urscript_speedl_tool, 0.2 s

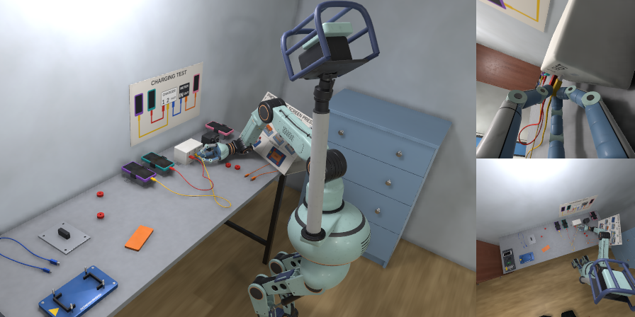R -71 1029 1701, -87 8 -48, 12 99 -6, 3, tips 0 -12 147, 6 6 144, -5 6 145. Base. Camera 1072, 6 51 86, 99 -11 0

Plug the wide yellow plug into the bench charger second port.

speedl(in_tool([0.012, -0.001, -0.001, 0.00, 0.00, 0.00]), a=5)
rq_move(236)
set_thumb([0.000, 0.015, -0.010])
set_index([-0.016, -0.009, -0.011])
set_middle([0.013, -0.010, -0.014])
set_base([0.000, 0.000, 0.00])
